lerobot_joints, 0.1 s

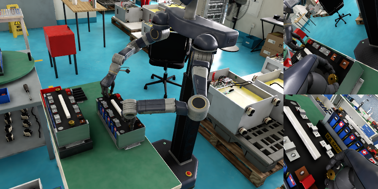R joints 70 53 -102 108 41 -56 18, 452 -164 133, 0 2 -100, 89 45 0, 19, tips 12 30 124, 23 62 124, 6 66 124, -10 40 62, -21 40 56. L joints 47 66 -92 74 105 -80 -91, 450 169 133, 1 1 -100, 40 92 1, 19, tips 18 -30 124, 23 -65 125, 5 -62 124, -10 -40 60, -21 -39 54. Torso joints 677. Base. Camera 869 1010 962, -41 -73 -55, -89 46 6
{"right_j1.pos": 70.3, "right_j2.pos": 52.5, "right_j3.pos": -102.1, "right_j4.pos": 108.4, "right_j5.pos": 41.0, "right_j6.pos": -55.8, "right_j7.pos": 18.0, "right_grip.pos": 20, "right_thumb_x.pos": 12.0, "right_thumb_y.pos": 29.8, "right_thumb_z.pos": 123.5, "right_index_x.pos": 23.0, "right_index_y.pos": 62.1, "right_index_z.pos": 124.1, "right_middle_x.pos": 5.9, "right_middle_y.pos": 65.6, "right_middle_z.pos": 124.5, "right_ring_x.pos": -9.6, "right_ring_y.pos": 40.3, "right_ring_z.pos": 61.9, "right_little_x.pos": -20.9, "right_little_y.pos": 39.7, "right_little_z.pos": 55.6, "left_j1.pos": 47.2, "left_j2.pos": 66.4, "left_j3.pos": -92.1, "left_j4.pos": 74.0, "left_j5.pos": 104.5, "left_j6.pos": -79.7, "left_j7.pos": -90.7, "left_grip.pos": 19, "left_thumb_x.pos": 18.5, "left_thumb_y.pos": -29.9, "left_thumb_z.pos": 124.0, "left_index_x.pos": 23.0, "left_index_y.pos": -64.7, "left_index_z.pos": 124.7, "left_middle_x.pos": 5.3, "left_middle_y.pos": -62.4, "left_middle_z.pos": 124.4, "left_ring_x.pos": -9.6, "left_ring_y.pos": -40.2, "left_ring_z.pos": 59.7, "left_little_x.pos": -21.0, "left_little_y.pos": -39.2, "left_little_z.pos": 54.3, "t1.pos": 676.5, "forward.pos": 0.0, "left.pos": 0.0, "turn_left.pos": 0.0}

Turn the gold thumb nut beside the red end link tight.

{"right_j1.pos": 68.6, "right_j2.pos": 42.1, "right_j3.pos": -100.4, "right_j4.pos": 111.7, "right_j5.pos": 18.7, "right_j6.pos": -69.8, "right_j7.pos": 41.5, "right_grip.pos": 4, "right_thumb_x.pos": 19.0, "right_thumb_y.pos": 56.8, "right_thumb_z.pos": 113.5, "right_index_x.pos": 21.4, "right_index_y.pos": 52.5, "right_index_z.pos": 120.9, "right_middle_x.pos": 5.4, "right_middle_y.pos": 51.1, "right_middle_z.pos": 118.6, "right_ring_x.pos": -9.6, "right_ring_y.pos": 40.3, "right_ring_z.pos": 58.9, "right_little_x.pos": -20.9, "right_little_y.pos": 39.7, "right_little_z.pos": 53.6, "left_j1.pos": 38.2, "left_j2.pos": 68.8, "left_j3.pos": -92.2, "left_j4.pos": 66.0, "left_j5.pos": 106.2, "left_j6.pos": -90.3, "left_j7.pos": -108.1, "left_grip.pos": 3, "left_thumb_x.pos": 16.5, "left_thumb_y.pos": -58.0, "left_thumb_z.pos": 113.0, "left_index_x.pos": 21.5, "left_index_y.pos": -52.0, "left_index_z.pos": 120.6, "left_middle_x.pos": 5.3, "left_middle_y.pos": -52.4, "left_middle_z.pos": 120.4, "left_ring_x.pos": -9.6, "left_ring_y.pos": -41.2, "left_ring_z.pos": 56.7, "left_little_x.pos": -21.0, "left_little_y.pos": -40.2, "left_little_z.pos": 52.3, "t1.pos": 678.0, "forward.pos": 0.0, "left.pos": 0.0, "turn_left.pos": 0.0}
